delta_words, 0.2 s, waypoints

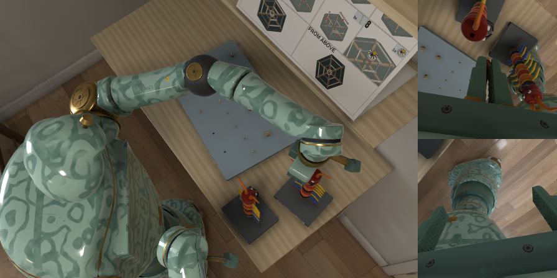R -125 894 71, 0 100 0, 10 0 -99, 110. L 130 880 277, -5 100 1, -58 -2 -81, 5. Base. Camera 1187, -10 92 39, 99 11 0

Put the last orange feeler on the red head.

R right 0 L right 26 up 8 away 8 cw 9 tipright 1 close 5 B500500500
